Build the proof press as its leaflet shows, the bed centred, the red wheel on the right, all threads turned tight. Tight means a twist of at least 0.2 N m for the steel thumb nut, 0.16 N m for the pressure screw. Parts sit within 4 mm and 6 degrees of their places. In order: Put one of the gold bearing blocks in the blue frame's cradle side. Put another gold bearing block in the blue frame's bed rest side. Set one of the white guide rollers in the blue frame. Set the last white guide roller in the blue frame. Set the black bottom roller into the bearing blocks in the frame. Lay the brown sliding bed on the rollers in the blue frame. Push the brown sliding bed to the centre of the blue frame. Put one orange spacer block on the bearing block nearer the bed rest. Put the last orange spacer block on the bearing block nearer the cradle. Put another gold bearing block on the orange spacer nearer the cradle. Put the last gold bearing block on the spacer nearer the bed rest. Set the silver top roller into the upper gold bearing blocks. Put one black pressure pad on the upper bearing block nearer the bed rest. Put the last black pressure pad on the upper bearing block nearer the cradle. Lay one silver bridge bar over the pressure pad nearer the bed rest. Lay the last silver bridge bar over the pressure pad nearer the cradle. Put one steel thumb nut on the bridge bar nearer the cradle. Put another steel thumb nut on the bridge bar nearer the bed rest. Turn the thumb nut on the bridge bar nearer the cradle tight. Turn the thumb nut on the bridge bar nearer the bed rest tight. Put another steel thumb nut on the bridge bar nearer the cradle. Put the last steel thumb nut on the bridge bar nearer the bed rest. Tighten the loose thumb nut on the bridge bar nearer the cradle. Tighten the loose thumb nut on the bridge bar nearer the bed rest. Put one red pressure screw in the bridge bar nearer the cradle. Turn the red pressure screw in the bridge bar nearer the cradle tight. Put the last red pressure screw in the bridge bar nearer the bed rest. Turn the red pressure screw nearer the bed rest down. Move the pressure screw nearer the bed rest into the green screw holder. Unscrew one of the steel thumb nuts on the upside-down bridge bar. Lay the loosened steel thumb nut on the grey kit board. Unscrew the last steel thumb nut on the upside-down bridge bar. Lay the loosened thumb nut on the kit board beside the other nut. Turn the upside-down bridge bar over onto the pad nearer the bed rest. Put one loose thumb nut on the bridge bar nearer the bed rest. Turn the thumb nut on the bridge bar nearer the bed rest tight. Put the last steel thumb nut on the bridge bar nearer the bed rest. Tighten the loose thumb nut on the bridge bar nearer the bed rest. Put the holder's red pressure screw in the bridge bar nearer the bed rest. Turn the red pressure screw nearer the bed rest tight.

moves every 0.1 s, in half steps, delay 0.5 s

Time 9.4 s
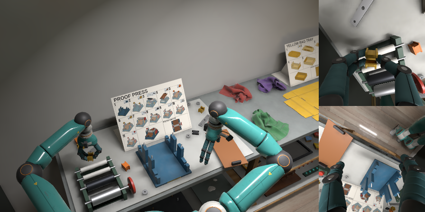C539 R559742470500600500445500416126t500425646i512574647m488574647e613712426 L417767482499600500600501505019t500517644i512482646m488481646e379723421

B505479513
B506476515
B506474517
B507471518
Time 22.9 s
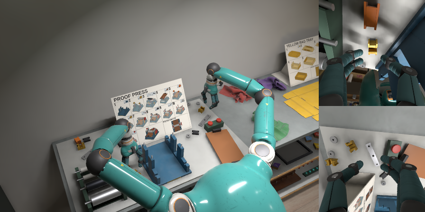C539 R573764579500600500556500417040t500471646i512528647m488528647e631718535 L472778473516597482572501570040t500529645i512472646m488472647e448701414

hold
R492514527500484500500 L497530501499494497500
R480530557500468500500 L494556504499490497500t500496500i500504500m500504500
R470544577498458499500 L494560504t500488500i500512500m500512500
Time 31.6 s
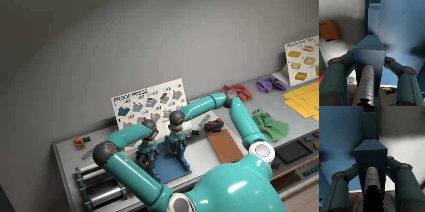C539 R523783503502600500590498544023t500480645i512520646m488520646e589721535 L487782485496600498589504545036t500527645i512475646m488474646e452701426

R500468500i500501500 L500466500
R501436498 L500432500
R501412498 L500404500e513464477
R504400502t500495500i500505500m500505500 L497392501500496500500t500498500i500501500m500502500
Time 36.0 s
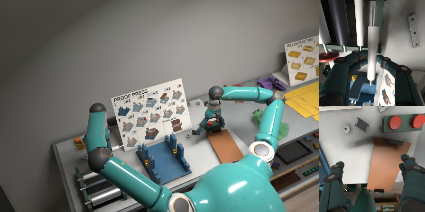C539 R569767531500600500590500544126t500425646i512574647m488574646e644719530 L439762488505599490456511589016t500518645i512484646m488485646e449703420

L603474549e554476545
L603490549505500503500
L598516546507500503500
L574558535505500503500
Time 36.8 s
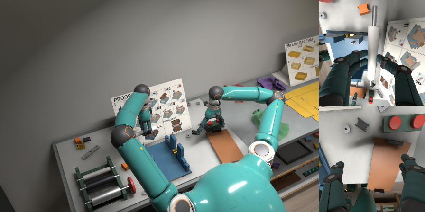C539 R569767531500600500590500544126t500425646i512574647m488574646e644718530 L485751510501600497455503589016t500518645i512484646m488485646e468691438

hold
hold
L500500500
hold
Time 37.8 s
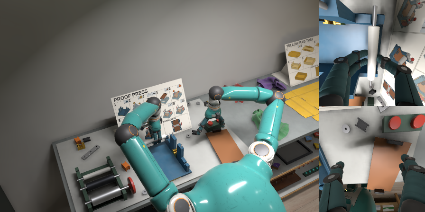C539 R569767531500600500590500544126t500425646i512574647m488574646e644719530 L494771515500600500455500589016t500518645i512484646m488485646e470697446

L500516500t500502500i500499500m500499500
Lt500502500i500497500m500497500
Lt500503500i500496500m500496500
Lt500505500i500494500m500494500
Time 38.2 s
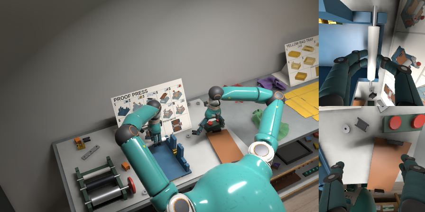C539 R569767531500600500590500544126t500425646i512574647m488574646e644718530 L494776514500600500455500589016t500518645i512484646m488485646e470698446

Lt500504500
Lt500502500
L500480500
L500448500
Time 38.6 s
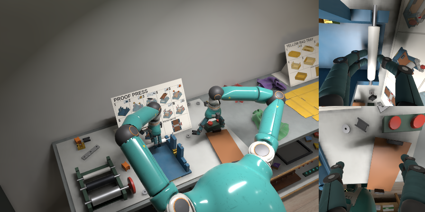C539 R569767531500600500590500544126t500425646i512574647m488574646e644718530 L494778515500600501455500589021t500520645i512483647m488483647e470699447

L500418500
L500398500500498500500
L486396491i500499500m500499500
L461410475496500500500
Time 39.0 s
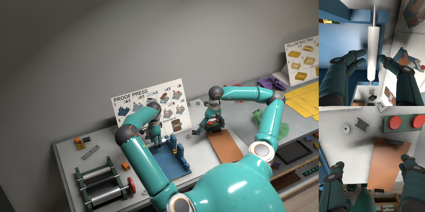C539 R569767531500600500590500544126t500425646i512574647m488574646e644718530 L494778515500600500455500589030t500525645i512477647m488477647e470699447

L433442459492500498500
L413478446493500497500e458496449
L405504439495500497500e450502441
L406514438495500497500
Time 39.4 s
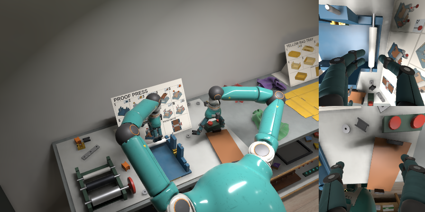C539 R569767531500600500590500544126t500425646i512574647m488574646e644718530 L494762515500600501455500589031t500525645i512477647m488477647e472694444

L405520439495500497500
L405522439496500500500
L405520439496500500500
L405520439495500497500e468518452
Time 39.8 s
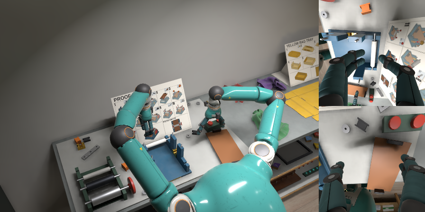C539 R569767531500600500590500544126t500425646i512574647m488574646e644718530 L481749506502600497455504589032t500525645i512476647m488476647e466691435

L405522439495500497500
L405522439494500499500
L408530441494500499500
L414540444496500500500
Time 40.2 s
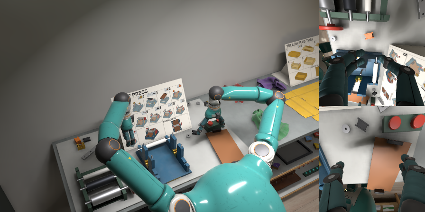C539 R569767531500600500590500544126t500425646i512574647m488574646e644718530 L460752492503600494455507589032t500525645i512476647m488476647e455694422

L435548456496500500500
L466552477e490516493
L489540495498500499500
L500518500
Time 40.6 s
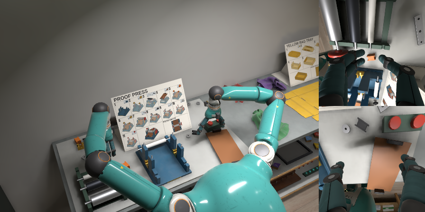C539 R569767531500600500590500544126t500425646i512574647m488574646e644718530 L439757478505599490455512589032t500525645i512476647m488476647e448699411

hold
hold
hold
L503520499
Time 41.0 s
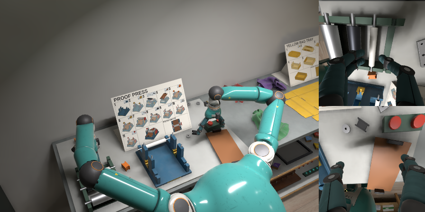C539 R569767531500600500590500544126t500425646i512574647m488574646e644718530 L425767469506599487455515588032t500525645i512476647m488476647e444705406

L504542495t500496500i500505500m500505500
L505546494500502500500t500495500m500506500
L503538493i500505500
L502522496t500495500i500505500m500506500
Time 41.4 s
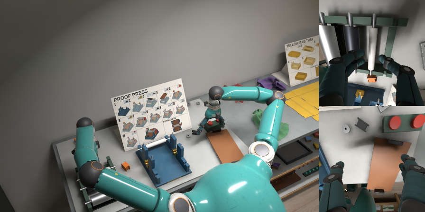C539 R569767531500600500590500544126t500425646i512574647m488574646e644718530 L425770469506599486455515588032t500525645i512476647m488476647e444705406

Lt500495500i500505500
Lt500497499i500502499m500503499
Lt500490496i500508497m500508497
Lt500482492i500513494m500514494
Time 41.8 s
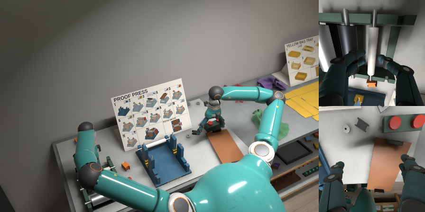C539 R569767531500600500590500544126t500425646i512574647m488574646e644718530 L425777468506599486456515588026t500522645i512479647m488479647e442707406

Li500513495
L502494501t500482492i500514495m500515494
L502466501t500482492i500514495
L504432500502500501500m500515494
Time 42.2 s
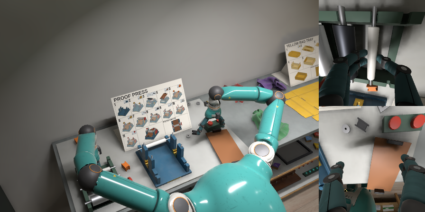C539 R569767531500600500590500544126t500425646i512574647m488574646e644718530 L426779468506599486456515589019t500519646i512483647m488483647e442708405

L515408501504500502500e515466487
L532400502504498502500e516464485
L561412502504498502500e509476485
L582432504504500502500e508482484
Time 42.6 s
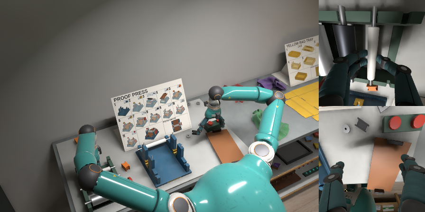C539 R569767531500600500590500544126t500425646i512574647m488574646e644718530 L426778468506599486456515589016t500517645i512484646m488484646e442708405

L598456504504500502500e511480490
L608474505e508486497
L611486504502500501500e505492504
L612490506503500499500e505494513
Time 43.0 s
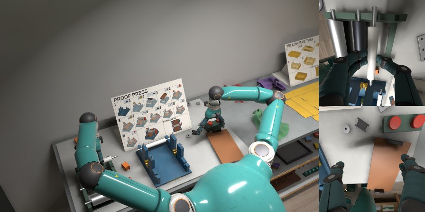C539 R569767531500600500590500544126t500425646i512574647m488574646e644718530 L431759468505599489455512589016t500517645i512484646m488484646e445702402

L612492506503500499500e508492521
L613490505503500499500e509492528
L613490505504500502500e514488535
L610492506e517488543
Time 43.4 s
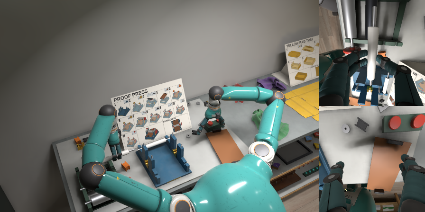C539 R569767531500600500590500544126t500425646i512574647m488574646e644718530 L453750469503600492455509589016t500517645i512484646m488484646e446698400

L610494506503500499500e520488551
L610500506504500500500e526484552
L604524505504498500500e525496560
L593548504504498500500e522506561
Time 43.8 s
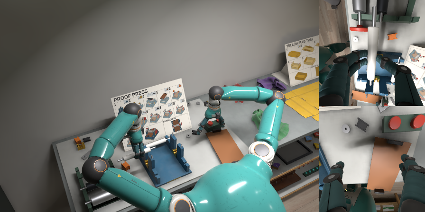C539 R569767531500600500590500544126t500425646i512574647m488574646e644718530 L478748470502600494455506589016t500517645i512484646m488484646e448697404

L567574503504500500500e515512552
L539590501504500500500e508518539
L516582499
L504560497
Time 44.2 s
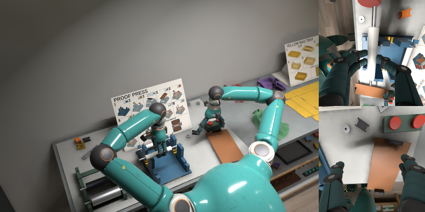C539 R569767531500600500590500544126t500425646i512574647m488574646e644718530 L505749472500600497455502589016t500517645i512484646m488484646e454693419

L500530500
L500508500
L500500500
hold
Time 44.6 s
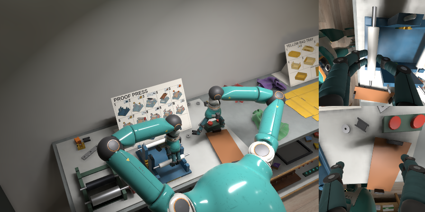C539 R569767531500600500590500544126t500425646i512574647m488574646e644718530 L516765472500600500454500589016t500517645i512484646m488484646e457696427

L499502502
L499516502501502503500
L497532501t500486494i500510496m500511496
L498532499t500495498i500504499m500504499
L500524500t500501500i500499500m500499500
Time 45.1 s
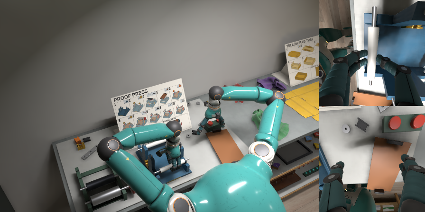C539 R569767531500600500590500544126t500425646i512574647m488574646e644718530 L516771472500600500454500589016t500517645i512484646m488484646e456699430

L500512500t500502500i500498500m500498500
Lt500503500i500497500m500497500
Lt500504500i500496500m500496500
Lt500505500i500496500m500495500
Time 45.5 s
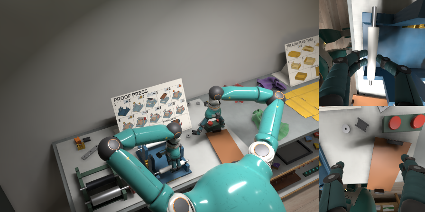C539 R569767531500600500590500544126t500425646i512574647m488574646e644718530 L515776472499600501455499589016t500517645i512484646m488484646e456701432

Lt500503500i500496500
L500494500
L500464500
L499430502
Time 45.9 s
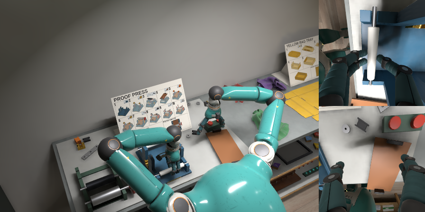C539 R569767531500600500590500544126t500425646i512574647m488574646e644718530 L515778472499600501455499589022t500520645i512481646m488481647e456701432

L499404502e512460470
L498390499t500505500i500496500m500495500e514456467
L480388495t500511500i500489500m500489500e504468460
L455402492i500490500e491482454
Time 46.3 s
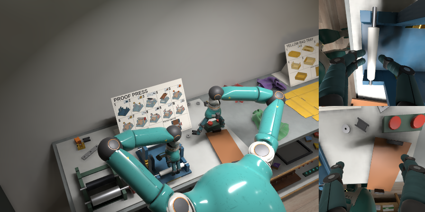C539 R569767531500600500590500544126t500425646i512574647m488574646e644718530 L515777472499600501455499589030t500524645i512477646m488477647e456701432

L423440486e470504442
L399480479e456524430
L388512476498500499500e452538429
L388528476e457544431
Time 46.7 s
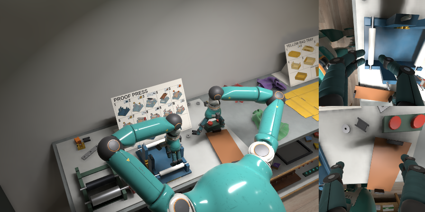C539 R569767531500600500590500544126t500425646i512574647m488574646e644718530 L515758472499600501455499589032t500525645i512476646m488476647e458694426

L389534477e464544432
L389536477e471542435
L389534477e478538439
L389536477e483538443
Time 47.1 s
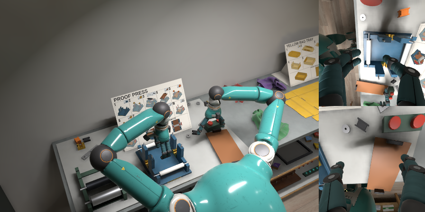C539 R569767531500600500590500544126t500425646i512574647m488574646e644718530 L500744469500600501455499589051t500535645i512466646m488466647e452694413

L389536477e489532448
L389534477
L389534477
L395536479
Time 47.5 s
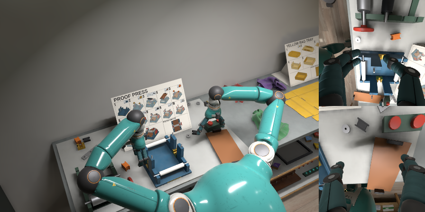C539 R569767531500600500590500544126t500425646i512574647m488574646e644718530 L475750464500600500455500589052t500535645i512466646m488466647e443704397

L424538484
L456538490
L482524496
hold
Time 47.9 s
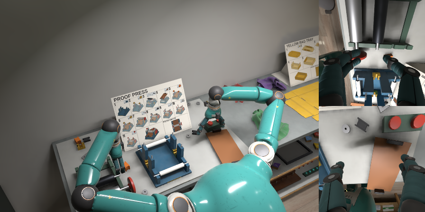C539 R569767531500600500590500544126t500425646i512574647m488574646e644718530 L450758458500600500455500589052t500535645i512466646m488466647e440711385

hold
hold
hold
L500528500
